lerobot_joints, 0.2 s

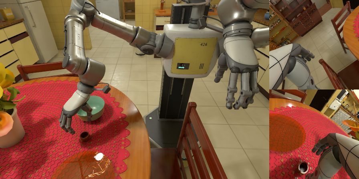R joints -35 123 22 106 -105 54 -100, 518 -529 94, 1 -1 -100, 73 -68 1, 63, tips 12 11 134, 25 90 135, 6 91 135, -11 92 131. L joints 110 39 -65 95 -101 96 -102, 550 -43 303, 0 0 -100, -100 0 0, 104, tips 9 10 133, 25 -112 135, 6 -113 135, -11 -113 131. Torso joints 542. Camera 909 -279 564, -80 -5 -59, -5 100 -2
{"right_j1.pos": -35.4, "right_j2.pos": 122.6, "right_j3.pos": 22.0, "right_j4.pos": 106.0, "right_j5.pos": -105.1, "right_j6.pos": 53.5, "right_j7.pos": -99.9, "right_grip.pos": 61, "right_thumb_x.pos": 12.1, "right_thumb_y.pos": 11.1, "right_thumb_z.pos": 134.1, "right_index_x.pos": 24.7, "right_index_y.pos": 90.5, "right_index_z.pos": 135.2, "right_middle_x.pos": 6.4, "right_middle_y.pos": 91.0, "right_middle_z.pos": 135.4, "right_ring_x.pos": -11.3, "right_ring_y.pos": 91.7, "right_ring_z.pos": 131.3, "left_j1.pos": 109.9, "left_j2.pos": 39.5, "left_j3.pos": -64.5, "left_j4.pos": 95.3, "left_j5.pos": -100.8, "left_j6.pos": 96.5, "left_j7.pos": -101.8, "left_grip.pos": 100, "left_thumb_x.pos": 8.8, "left_thumb_y.pos": 9.9, "left_thumb_z.pos": 133.1, "left_index_x.pos": 24.9, "left_index_y.pos": -112.5, "left_index_z.pos": 134.8, "left_middle_x.pos": 6.5, "left_middle_y.pos": -112.6, "left_middle_z.pos": 135.3, "left_ring_x.pos": -11.4, "left_ring_y.pos": -113.3, "left_ring_z.pos": 131.3, "t1.pos": 542.0}

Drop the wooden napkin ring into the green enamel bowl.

{"right_j1.pos": -36.7, "right_j2.pos": 123.3, "right_j3.pos": 21.9, "right_j4.pos": 106.2, "right_j5.pos": -106.3, "right_j6.pos": 52.3, "right_j7.pos": -97.8, "right_grip.pos": 61, "right_thumb_x.pos": 12.0, "right_thumb_y.pos": 11.4, "right_thumb_z.pos": 134.0, "right_index_x.pos": 24.7, "right_index_y.pos": 90.6, "right_index_z.pos": 135.2, "right_middle_x.pos": 6.5, "right_middle_y.pos": 91.2, "right_middle_z.pos": 135.3, "right_ring_x.pos": -11.3, "right_ring_y.pos": 91.5, "right_ring_z.pos": 131.3, "left_j1.pos": 109.9, "left_j2.pos": 39.5, "left_j3.pos": -64.5, "left_j4.pos": 95.3, "left_j5.pos": -100.8, "left_j6.pos": 96.5, "left_j7.pos": -101.9, "left_grip.pos": 100, "left_thumb_x.pos": 8.8, "left_thumb_y.pos": 9.9, "left_thumb_z.pos": 133.1, "left_index_x.pos": 24.9, "left_index_y.pos": -112.5, "left_index_z.pos": 134.8, "left_middle_x.pos": 6.5, "left_middle_y.pos": -112.6, "left_middle_z.pos": 135.3, "left_ring_x.pos": -11.4, "left_ring_y.pos": -113.3, "left_ring_z.pos": 131.3, "t1.pos": 542.2}
